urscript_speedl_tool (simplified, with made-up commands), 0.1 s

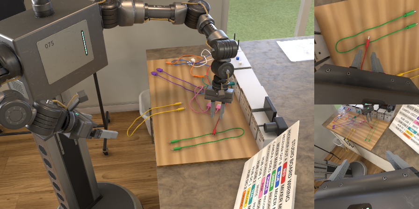R -210 670 764, 51 66 55, 73 0 -68, 110. L 200 934 1103, -8 97 -23, -94 0 34, 27. Base. Camera 1028, -4 62 79, 100 6 0

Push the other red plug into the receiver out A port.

right: speedl(in_tool([0.000, 0.000, 0.000, 0.00, 0.00, 0.00]), a=5)
right: rq_move(0)
left: speedl(in_tool([0.061, 0.001, 0.026, 0.01, -0.06, 0.00]), a=5)
left: rq_move(207)
set_base([0.000, 0.000, 0.00])
